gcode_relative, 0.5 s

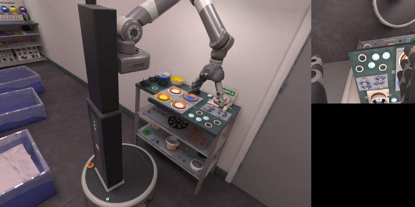R 320 -379 250, 0 -1 -100, 0 100 -1, 152, tips 0 -92 176, 30 90 178, 0 90 178, -30 90 178. Base. Camera -406 -824 674, 55 65 -53, 79 -60 9

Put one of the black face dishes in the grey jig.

G91 G1 X38.4 Y124.0 Z-19.9
